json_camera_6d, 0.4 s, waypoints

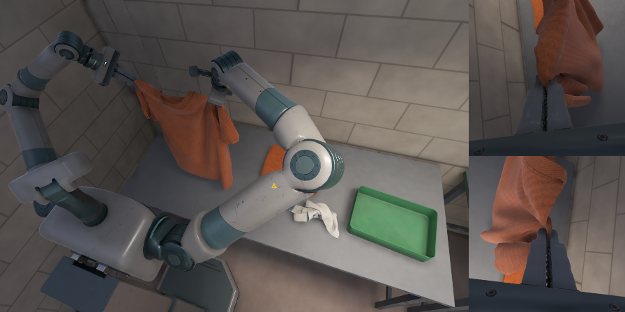R -75 -206 898, -22 9 97, 27 -95 15, 3. L -369 -276 983, 62 29 72, -27 95 -15, 3. Base. Camera 1342, -10 -57 -81
{"right": {"position": [-0.075, -0.206, 0.898], "rotation": [-0.938, -0.292, -0.187, 0.267, -0.952, 0.151], "gripper": 0.003}, "left": {"position": [-0.369, -0.276, 0.983], "rotation": [0.734, 0.099, -0.672, -0.268, 0.951, -0.154], "gripper": 0.003}, "base": [0.000, 0.000, 0.000]}

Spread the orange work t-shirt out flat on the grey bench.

{"right": {"position": [-0.072, -0.205, 0.897], "rotation": [-0.938, -0.292, -0.187, 0.267, -0.952, 0.150], "gripper": 0.000}, "left": {"position": [-0.372, -0.277, 0.984], "rotation": [0.734, 0.099, -0.672, -0.268, 0.951, -0.152], "gripper": 0.000}, "base": [0.000, 0.000, 0.000]}
